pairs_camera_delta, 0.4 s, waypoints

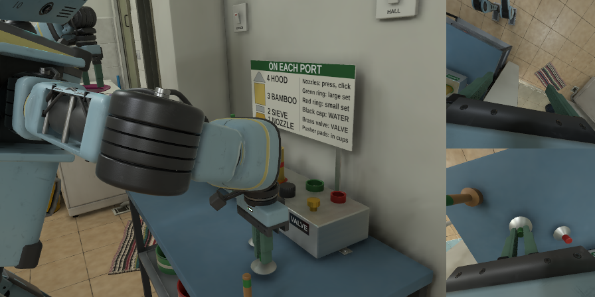R 79 211 697, 7 95 30, -45 -24 86, 13. L -441 -224 1186, 6 95 31, -66 -19 73, 110. Base. Camera 463, -7 -95 -30

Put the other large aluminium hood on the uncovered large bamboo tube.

R: position x=+2 y=-130 z=+64 rotation rx=+0.1 ry=+0.0 rz=-0.1 grip=-13 | L: position x=+0 y=+0 z=+0 | base forward=+0 left=+0 turn_left=+0.0
